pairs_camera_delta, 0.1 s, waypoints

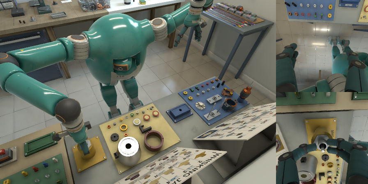R -218 211 653, -4 67 74, -47 -67 58, 23, tips 0 -21 129, 12 19 131, -12 19 131. L 268 -277 871, -1 69 73, -89 32 -32, 126, tips 0 75 145, 12 -74 147, -12 -74 147. Base. Camera 709, 1 -69 -72

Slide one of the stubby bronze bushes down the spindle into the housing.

R: position x=+1 y=-21 z=-19 rotation rx=-0.4 ry=+0.2 rz=-0.2 grip=-4 thumb thumb_x=+0 thumb_y=+3 thumb_z=-1 index index_x=+0 index_y=-2 index_z=-1 middle middle_x=+0 middle_y=-2 middle_z=+0 | L: position x=-1 y=+1 z=+0 rotation rx=-0.2 ry=+0.1 rz=+0.0 | base forward=+0 left=+0 turn_left=+0.0
